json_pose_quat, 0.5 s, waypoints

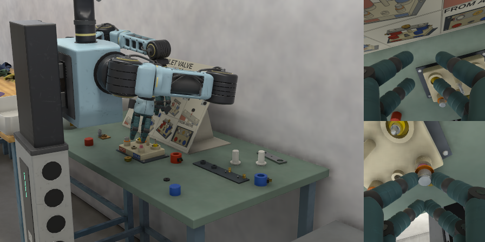R 221 15 856, -22 7 -97, -36 -93 1, 11, tips 19 -13 131, 19 14 131, -19 6 130, -19 -6 130. L 364 123 907, 0 0 -100, -17 -99 0, 24, tips 19 20 131, 19 -20 131, -19 -19 131, -19 19 131. Base. Camera -461 -1439 1354, 49 83 -27, 86 -51 -1
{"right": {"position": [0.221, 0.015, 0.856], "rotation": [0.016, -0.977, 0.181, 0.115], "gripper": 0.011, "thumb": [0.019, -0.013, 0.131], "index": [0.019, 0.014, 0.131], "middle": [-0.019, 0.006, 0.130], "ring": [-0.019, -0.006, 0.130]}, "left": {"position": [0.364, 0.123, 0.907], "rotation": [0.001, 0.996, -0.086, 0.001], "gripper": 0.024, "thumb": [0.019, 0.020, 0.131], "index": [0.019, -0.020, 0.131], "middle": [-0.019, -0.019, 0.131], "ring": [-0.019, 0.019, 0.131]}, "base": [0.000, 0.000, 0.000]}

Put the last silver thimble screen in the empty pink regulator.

{"right": {"position": [0.215, 0.018, 0.853], "rotation": [0.016, -0.978, 0.171, 0.118], "gripper": 0.000, "thumb": [0.019, -0.007, 0.129], "index": [0.019, 0.004, 0.128], "middle": [-0.019, 0.000, 0.128], "ring": [-0.019, 0.000, 0.127]}, "left": {"thumb": [0.019, 0.020, 0.132], "middle": [-0.019, -0.019, 0.130], "ring": [-0.019, 0.019, 0.130]}}
